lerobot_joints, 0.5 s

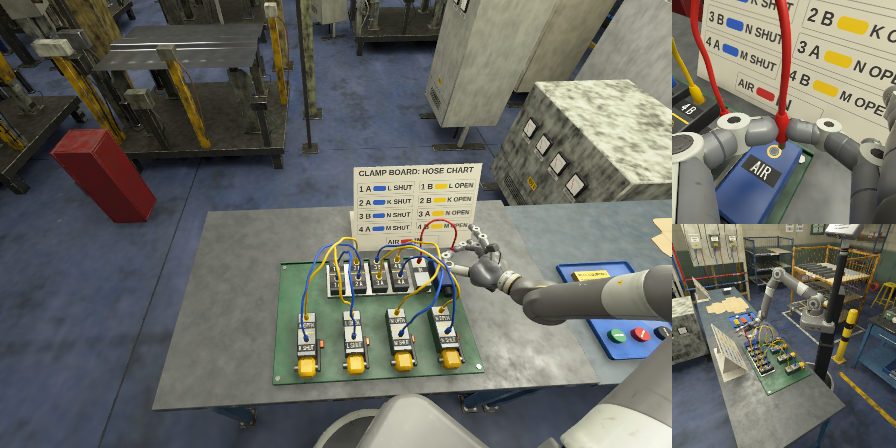R joints 17 58 20 110 78 59 -94, 616 250 129, 29 88 -37, 95 -31 1, 6, tips 0 -17 157, 30 99 175, 0 11 159, -30 96 176. Torso joints 893. Base. Head 39 52. Camera -2 204 895, 48 39 -78, 63 -77 0
{"j1.pos": 16.8, "j2.pos": 58.4, "j3.pos": 19.6, "j4.pos": 110.1, "j5.pos": 78.0, "j6.pos": 58.6, "j7.pos": -93.7, "grip.pos": 4, "thumb_x.pos": 0.0, "thumb_y.pos": -17.4, "thumb_z.pos": 156.9, "index_x.pos": 30.3, "index_y.pos": 99.5, "index_z.pos": 174.9, "middle_x.pos": 0.0, "middle_y.pos": 11.4, "middle_z.pos": 159.1, "ring_x.pos": -30.3, "ring_y.pos": 95.5, "ring_z.pos": 175.9, "t1.pos": 892.5, "forward.pos": 0.0, "left.pos": 0.0, "turn_left.pos": 0.0, "pan.pos": 39.4, "tilt.pos": 51.6}

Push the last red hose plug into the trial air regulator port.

{"j1.pos": 15.3, "j2.pos": 63.1, "j3.pos": 20.7, "j4.pos": 108.8, "j5.pos": 83.3, "j6.pos": 58.3, "j7.pos": -98.9, "grip.pos": 0, "thumb_x.pos": 0.0, "thumb_y.pos": -0.4, "thumb_z.pos": 146.6, "index_x.pos": 30.3, "index_y.pos": 99.3, "index_z.pos": 174.9, "middle_x.pos": 0.0, "middle_y.pos": -16.4, "middle_z.pos": 139.8, "ring_x.pos": -30.3, "ring_y.pos": 95.4, "ring_z.pos": 176.0, "t1.pos": 892.1, "forward.pos": 0.3, "left.pos": 0.0, "turn_left.pos": 0.0, "pan.pos": 39.2, "tilt.pos": 51.6}
